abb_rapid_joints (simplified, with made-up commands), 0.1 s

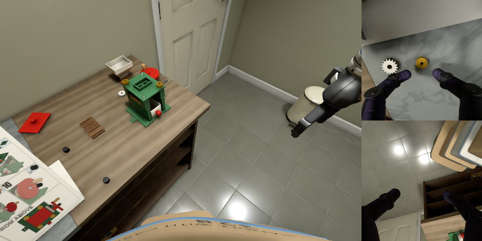R joints 149 53 -127 136 -76 31 56, 270 -333 257, 0 0 -100, -35 94 0, 69, tips 0 -43 146, 0 42 147. L joints 108 75 -128 80 -69 8 35, 313 585 66, 0 0 -100, -50 87 0, 34, tips 0 26 146, 0 -25 147. Torso joints 591. Base. Camera 88 -7 572, 59 -8 -80, -13 -99 0
T_ROB_R: MoveAbsJ [148.7,53.2,-126.7,136.4,-76.0,31.1,55.7], v10, fine, tool0;
T_ROB_R: g_MoveTo 68.7;
T_ROB_R: Set_thumb [0.0,-42.9,145.8];
T_ROB_R: Set_index [0.0,42.4,146.8];
T_ROB_L: MoveAbsJ [107.8,74.7,-128.1,80.4,-69.4,8.0,35.5], v10, fine, tool0;
T_ROB_L: g_MoveTo 33.7;
T_ROB_L: Set_thumb [0.0,25.6,146.4];
T_ROB_L: Set_index [0.0,-24.7,146.6];
Set_torso [590.9];
Set_base [0.0,0.0,0.0];

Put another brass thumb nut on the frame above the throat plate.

T_ROB_R: MoveAbsJ [148.6,53.2,-126.7,136.3,-76.0,31.1,55.6], v10, fine, tool0;
T_ROB_R: g_MoveTo 68.5;
T_ROB_R: Set_index [0.0,42.1,146.8];
T_ROB_L: MoveAbsJ [106.9,74.5,-128.2,80.2,-68.4,8.0,35.7], v40, fine, tool0;
T_ROB_L: g_MoveTo 33.8;
T_ROB_L: Set_thumb [0.0,25.7,146.3];
T_ROB_L: Set_index [0.0,-24.8,146.5];
Set_base [0.1,-0.1,0.0];
